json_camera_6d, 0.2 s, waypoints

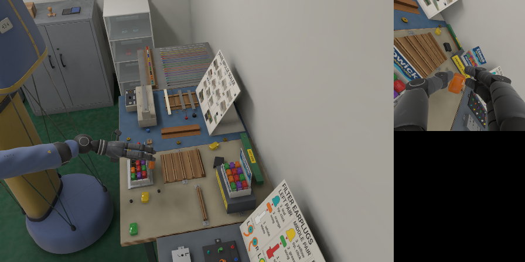R -195 104 1370, 92 21 34, 39 -25 -89, 23, tips 0 -23 177, 15 20 177, -15 23 178. Base. Camera 1188, -3 -74 -67
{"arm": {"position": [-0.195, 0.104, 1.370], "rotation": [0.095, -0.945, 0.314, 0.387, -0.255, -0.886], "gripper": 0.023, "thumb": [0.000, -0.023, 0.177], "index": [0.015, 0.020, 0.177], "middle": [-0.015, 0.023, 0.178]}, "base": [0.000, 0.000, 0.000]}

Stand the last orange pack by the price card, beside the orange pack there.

{"arm": {"position": [-0.217, 0.096, 1.383], "rotation": [0.154, -0.988, 0.009, 0.274, 0.034, -0.961], "gripper": 0.008, "thumb": [0.000, -0.020, 0.176], "index": [0.015, 0.020, 0.177], "middle": [-0.015, 0.018, 0.177]}, "base": [0.000, 0.000, 0.000]}
